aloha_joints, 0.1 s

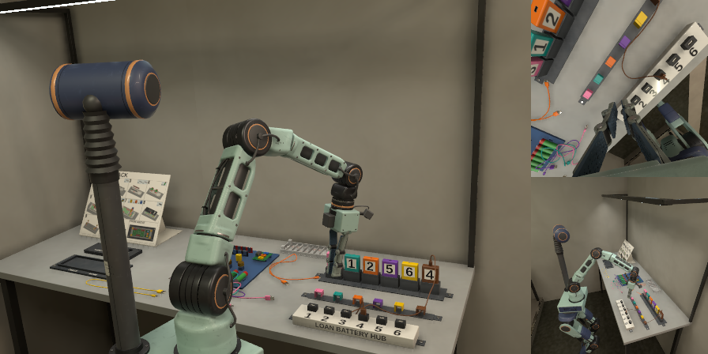R joints -15 35 -28 89 20 70 6, 524 -17 990, -15 8 -99, -41 -91 -1, 13. Torso joints 359. Base. Camera -656 -785 1644, 74 63 -26, 64 -77 -6
[-0.266, 0.611, -0.485, 1.558, 0.346, 1.220, 0.111, 0.09, 0.359, 0.000, 0.000, 0.000]

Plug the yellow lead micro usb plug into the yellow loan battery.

[-0.268, 0.612, -0.485, 1.557, 0.346, 1.220, 0.113, 0.09, 0.359, -0.009, 0.027, 0.000]
